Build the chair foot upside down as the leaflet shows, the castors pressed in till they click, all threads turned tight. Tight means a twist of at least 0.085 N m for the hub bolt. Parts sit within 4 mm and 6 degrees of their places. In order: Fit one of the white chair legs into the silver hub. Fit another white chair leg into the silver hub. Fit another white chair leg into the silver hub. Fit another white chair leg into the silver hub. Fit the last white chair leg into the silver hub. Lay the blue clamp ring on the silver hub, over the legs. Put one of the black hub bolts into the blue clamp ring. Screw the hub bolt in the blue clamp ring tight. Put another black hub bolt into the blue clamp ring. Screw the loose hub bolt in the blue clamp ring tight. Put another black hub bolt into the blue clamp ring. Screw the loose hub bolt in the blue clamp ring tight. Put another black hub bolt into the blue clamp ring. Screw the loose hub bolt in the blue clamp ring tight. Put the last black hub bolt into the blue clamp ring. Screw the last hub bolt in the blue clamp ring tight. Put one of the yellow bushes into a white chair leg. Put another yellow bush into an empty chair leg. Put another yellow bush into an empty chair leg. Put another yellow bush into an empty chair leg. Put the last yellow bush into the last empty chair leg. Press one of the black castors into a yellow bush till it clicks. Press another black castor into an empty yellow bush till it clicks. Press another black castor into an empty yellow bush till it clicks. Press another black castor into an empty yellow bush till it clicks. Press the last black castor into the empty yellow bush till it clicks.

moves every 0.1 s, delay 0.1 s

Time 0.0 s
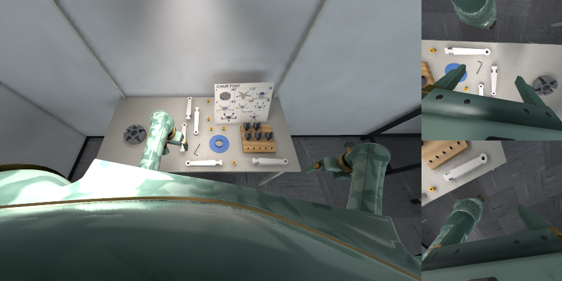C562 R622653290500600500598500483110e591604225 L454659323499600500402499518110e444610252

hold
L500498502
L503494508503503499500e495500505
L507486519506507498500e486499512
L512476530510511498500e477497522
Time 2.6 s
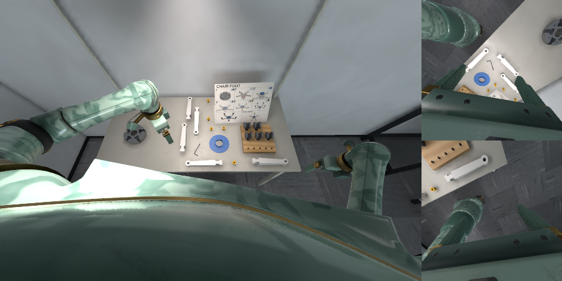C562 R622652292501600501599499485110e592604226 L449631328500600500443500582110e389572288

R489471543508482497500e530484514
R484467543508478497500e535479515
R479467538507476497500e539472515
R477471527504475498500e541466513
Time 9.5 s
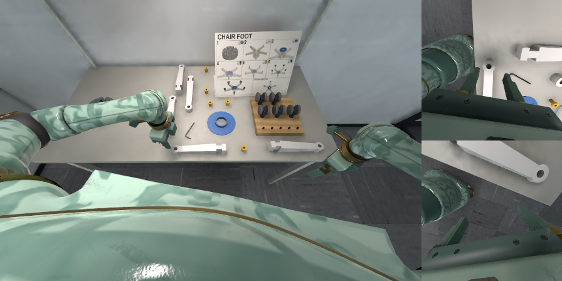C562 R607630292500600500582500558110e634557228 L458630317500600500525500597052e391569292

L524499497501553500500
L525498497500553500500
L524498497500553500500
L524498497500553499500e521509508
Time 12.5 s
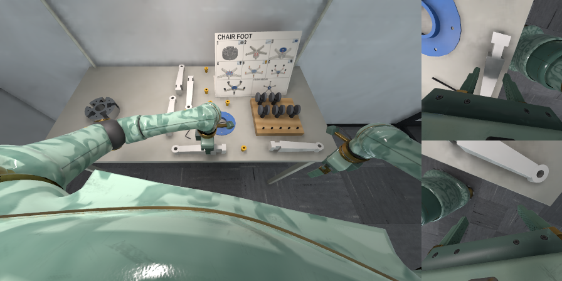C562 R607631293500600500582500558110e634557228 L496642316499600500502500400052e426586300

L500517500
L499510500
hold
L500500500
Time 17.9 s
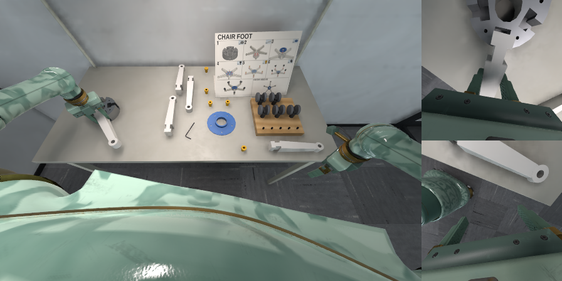C562 R607631293500600500582500558110e634557228 L372633345500600500579500561036e374554277

L499503505500498500500
L498507510500497500500
L499507509500497500500
L500506504
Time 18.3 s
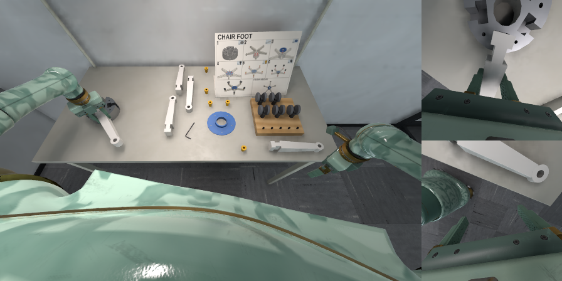C562 R607631292500600500582500558110e634557228 L372636348500600500577500564036e376557280

L500506501
L499506500
L500503500
hold
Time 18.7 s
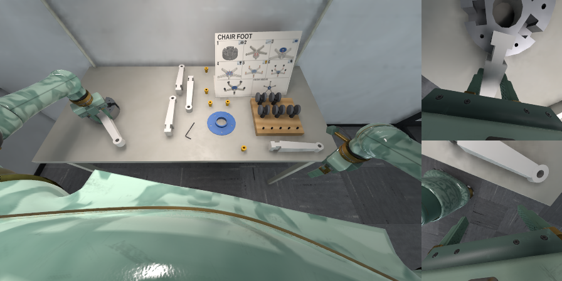C562 R607631293500600500582500558110e634557228 L372638349499600500577500564036e377559281

hold
L500506499
L500514499
L500518500
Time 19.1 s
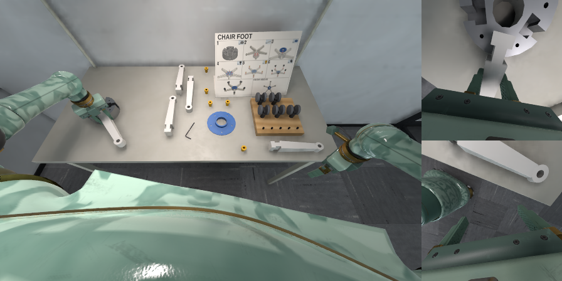C562 R607631293500600500582500558110e634557228 L372640349500600500577500564036e378559281

L500517500
L500513499
L500508499
L500503500
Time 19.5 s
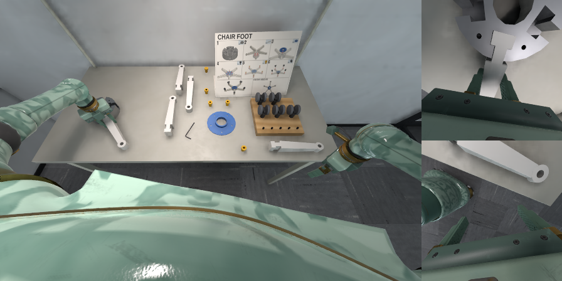C562 R607631292500600500582500558110e634557228 L372648349500600500577500564036e381564283

L500501500500500500518
hold
hold
hold
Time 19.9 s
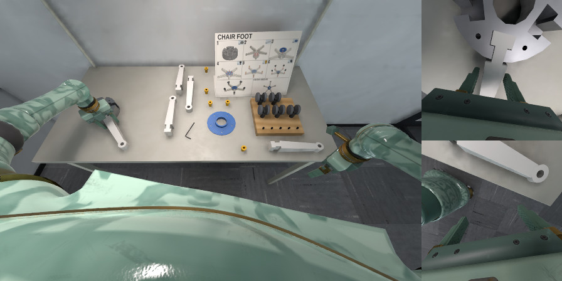C562 R607631292500600500582500558110e634557228 L372648349500600500577500564054e381564283

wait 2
R497499504500511500460 L500486499
R493499509500523500460 L500474499
R490499515500535500460 L500470500
R487499519500545500478 L500474500
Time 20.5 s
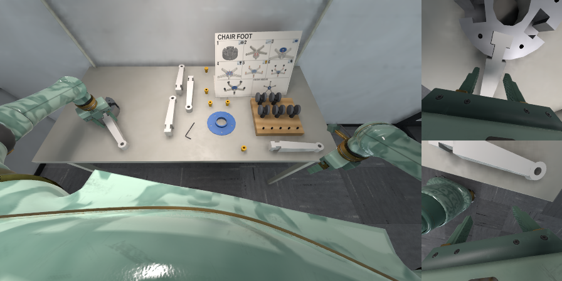C562 R605631295500600500592500539065e633560232 L372641349499600500577500564054e378560281

R485499522500550500500 L500485500
R484498522500552500500 L500495500
R484498523500553499500
R484498522500553499500
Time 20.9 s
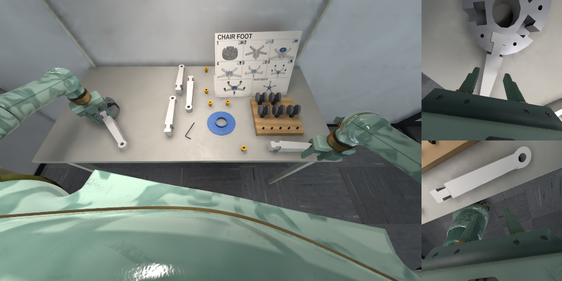C562 R599630304500600500594500467052e629565241 L372636349499600500577500564054e376558280

R484499522500553500500
R485498522500553500500
R486498521500551500500
R486498520500547500500
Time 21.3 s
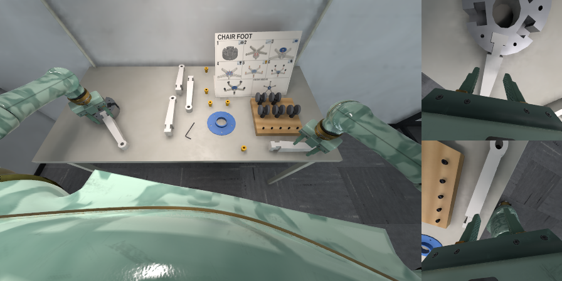C562 R592630313500600500546500411052e624568250 L372636349500600500577500564054e376558280

R489499515500536500500
R493499510501524500500
R497499504501512500500
L500499499
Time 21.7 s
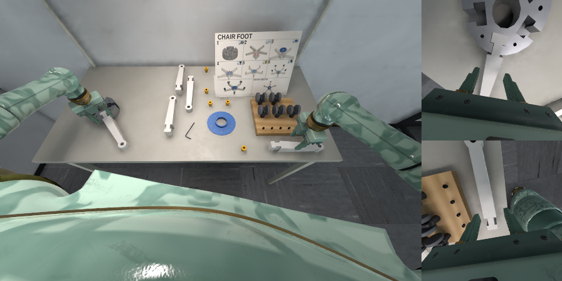C562 R589629319500600500503500400052e622569255 L372636349500600500577500564054e377558280

hold
hold
hold
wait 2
R501510502
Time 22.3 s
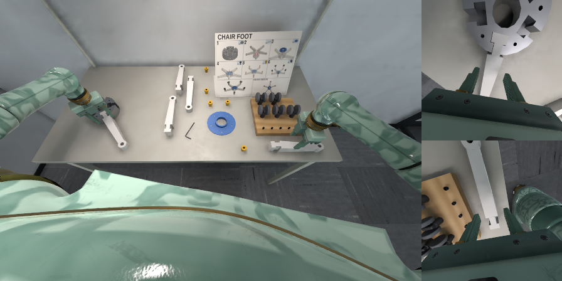C562 R588629319500600500499500400052e622569255 L372636349500600500577500564054e376558280

R501520504500499499500
R501525504
R501524504500498500500
R501523502
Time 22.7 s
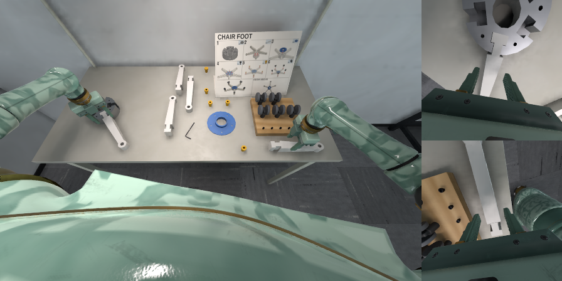C562 R589639321500600500501500400052e618573256 L372636349500600500577500564054e376558280

R501522501
R500520500
R500515500
R500509499
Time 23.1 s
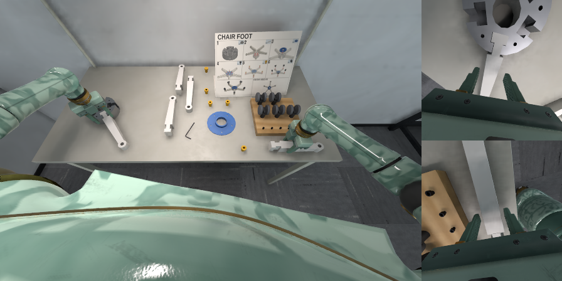C562 R589646321500600500502500400052e616576256 L372636349500600500577500564054e376558280

hold
hold
R500499500500500500460
R500499500500500500460
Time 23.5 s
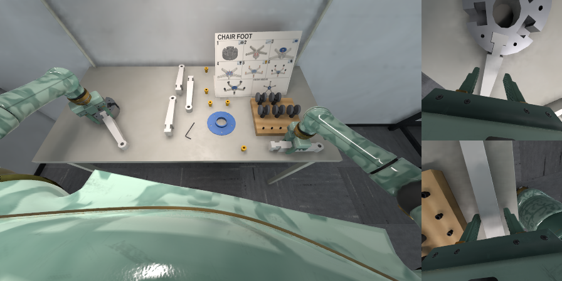C562 R589648321500600500502500400051e615577256 L372636349500600500577500564054e376558280

R500499500500500500463
hold
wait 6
R500490500 L510498500500490500500
R500482499 L522497500500478500500
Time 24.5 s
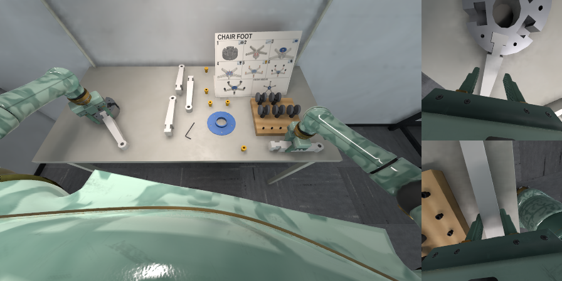C562 R589647321500600500502500400036e616577256 L373636349500600500574500568054e376558280

R501480500 L536496501500466500500
R500484499 L544495501500457499500
R500489500 L551495501500451499500
L552495501499449499500
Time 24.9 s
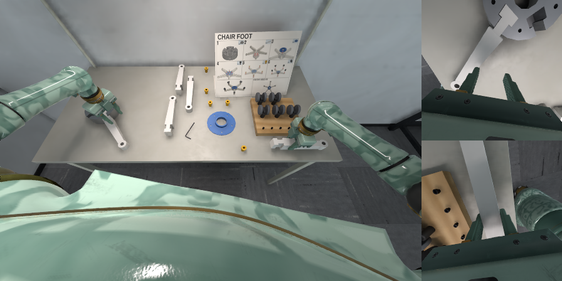C562 R589640321500600500501500400036e618574256 L388634350500600501533499594054e377558281

L553495501499449499500
L553494501499449499500
L552494501500449499500
L552494501500448500500
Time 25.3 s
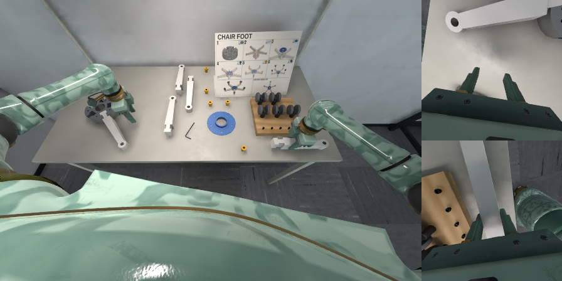C562 R589640321500600500501500400036e618574256 L413632351500600501452499588054e382561287

L552495501499449500500
L552495501499449499500
L550495501499451499500
L545495501500455499500
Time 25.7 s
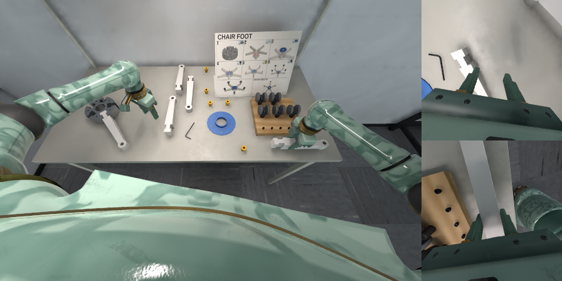C562 R589640321500600500502500400036e618574256 L432630352500600500409499542054e388564293

L535496500500465500500
L523497500500476500500
L511498500500488499500
hold
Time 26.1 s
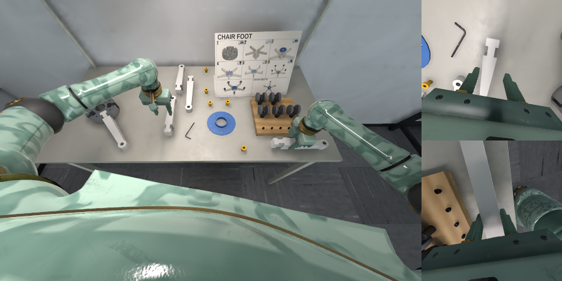C562 R589640321500600500502500400036e618574256 L445629352499600500400499498054e396566299

L500500499
hold
hold
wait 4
L501510503500499500500
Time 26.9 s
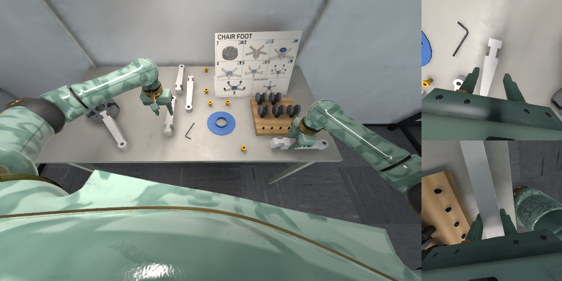C562 R589640321500600500502500400036e618574256 L445629352500600500400500497054e396566299

L502520506
L502526506500499500500
L502527505
L501525504500499500500
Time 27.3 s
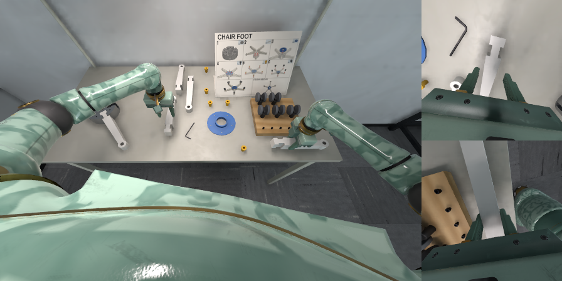C562 R589640321500600500502500400036e618574256 L446637354500600500400500496054e401570300

L501523502
L501520500
L500517499
L499509499
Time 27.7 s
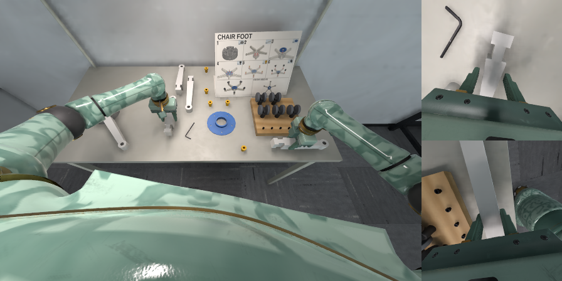C562 R589640321500600500502500400036e618574256 L446647355500600499400500495054e404574299

hold
hold
L500499500500500500460
L500500500500500500460
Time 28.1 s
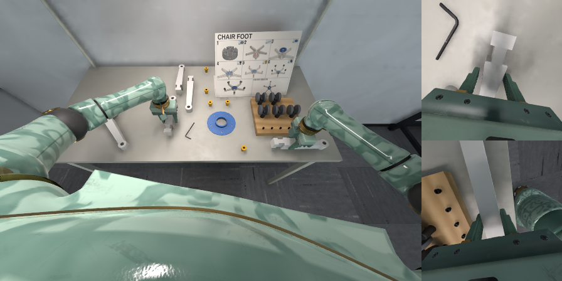C562 R589640321500600500502500400036e618574256 L446649355500600500400500495054e405574299

L500500500500500500460
L500500500500500500490
L500500500500500500490
L500500500500500500490
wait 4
R492497489500492499500 L500488499
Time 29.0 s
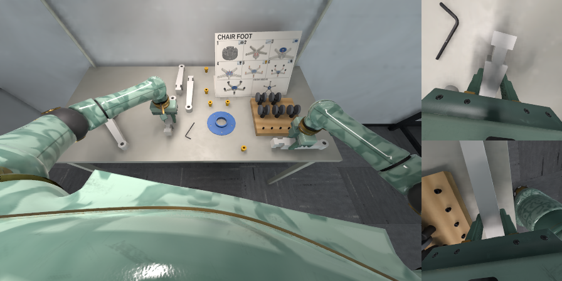C562 R589640321500600500502500400036e618574256 L446649355500600500400500495036e405574299

R484496476500482499500 L500476499500501500500
R474494462500471500500 L499466500501506500500
R466493453500463501500e507503480 L500463499501511500500
R458493452499457500500 L500467500500514500500
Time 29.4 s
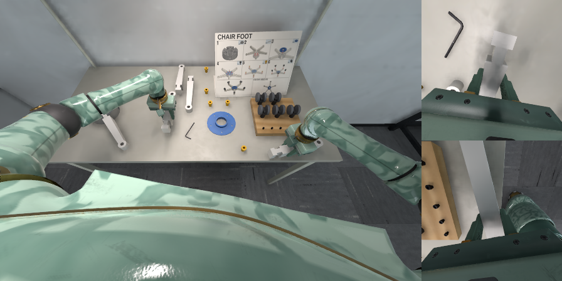C562 R581639310501600501532500405036e620573251 L446639355500600500400500501036e402571300

R453493460499455500500 L500477500500515500500
R449493487499452500500 L500487501500511500500
R451492518499452500500 L500495500
R459492542500454500500
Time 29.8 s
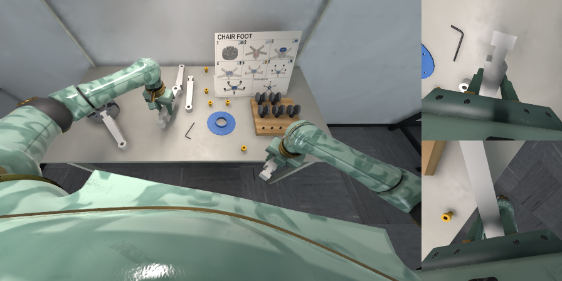C562 R559636301501600500588499453036e615578256 L446631355500600500402500518036e399567301

R467492555500455500500
R475492560501457500500
R478491562502458500500
R480492560502461501500
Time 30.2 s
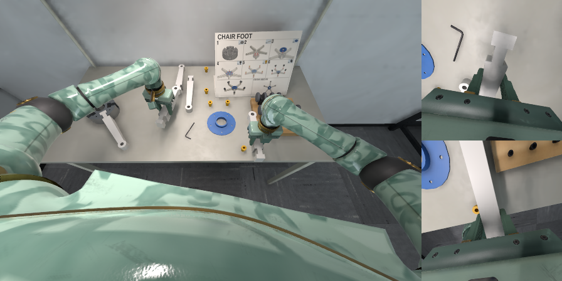C562 R548633321500600499600500508036e602579270 L446631355500600500402500518036e399567301

R482492557502463500500
R487494544502472500500
R491495529502481500500
R496497515502491500500
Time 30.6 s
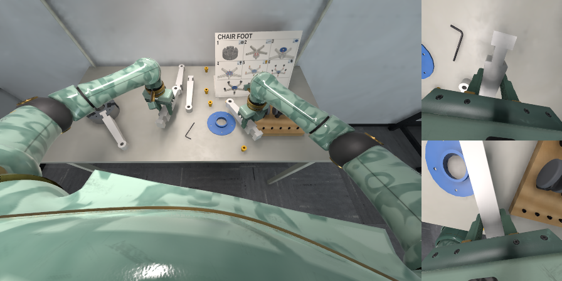C562 R541631342500600499585500553036e586575283 L446631355500600500402500518036e400567301

R500498505501497500500
hold
hold
hold
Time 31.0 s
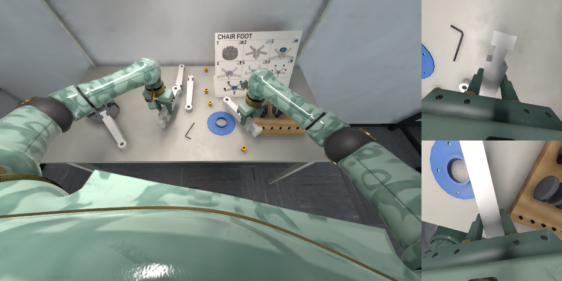C562 R541631344500600500582500557036e582574286 L446631355500600500402500518036e400567301

hold
B501501501
B502505504
B505511509
B508517514
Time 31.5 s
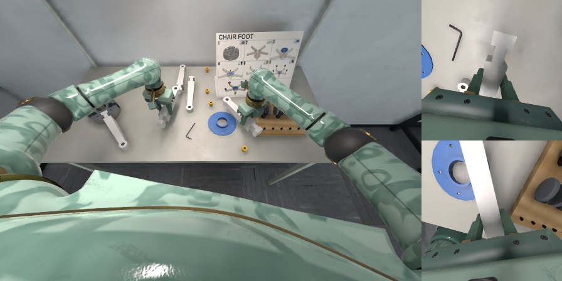C562 R540631345500600500582500557036e583574285 L446631355499600500402499518036e400567301

B510522519
B513527524
B515533529
R499498500 B517538533
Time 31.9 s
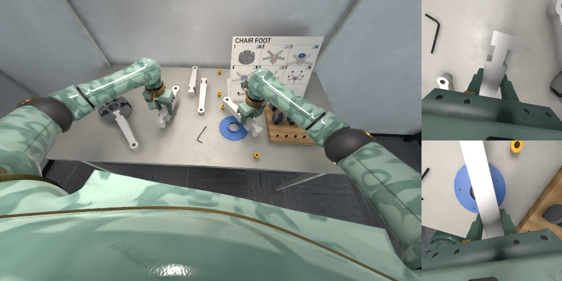C562 R540631345500600500582500557036e582574286 L446630355499600500402499518036e399567301

B519542536
B521547540
B522550543
B523553545
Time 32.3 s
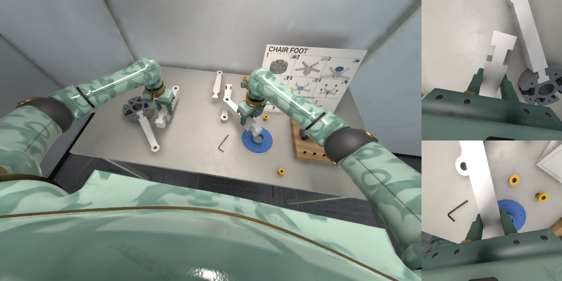C562 R541631344500600500582500557036e582574285 L446631355500600500402500518036e399567301

B524556548
R499499499501500500500 B524557549
B525557549
B526558549
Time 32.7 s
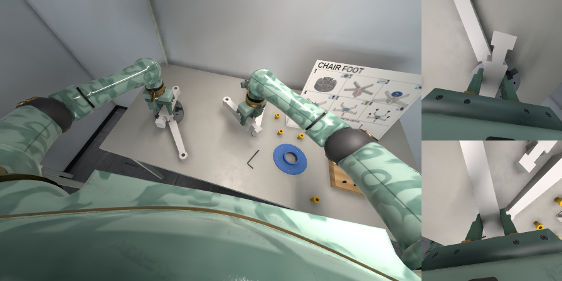C562 R541631344500600500582500557036e583574285 L446631355500600500402500518036e399567301

R500498500 B525558549
B525559550
R499498499 B524557549
B523554546
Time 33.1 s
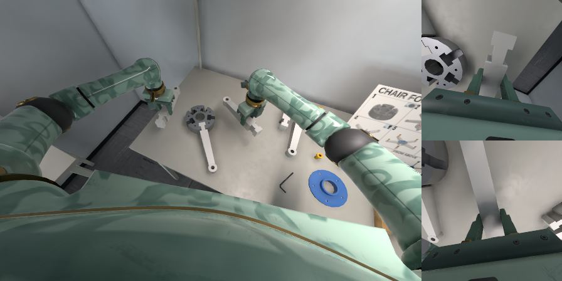C562 R541631344500600500582500557036e586574282 L446631355500600500402500518036e404567300

B523552544
B522550542
B520545539
B518541535
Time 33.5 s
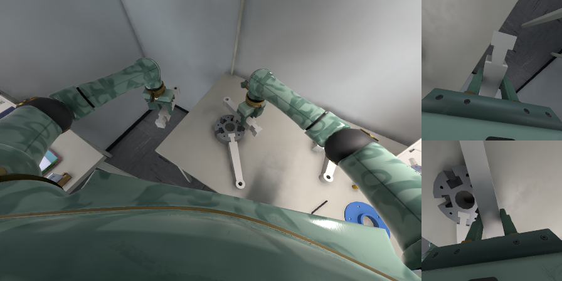C562 R541631344500600500582500557036e586574282 L446631355500600499402500518036e403567300

B516536531
B515532527
B512526523
B509521518
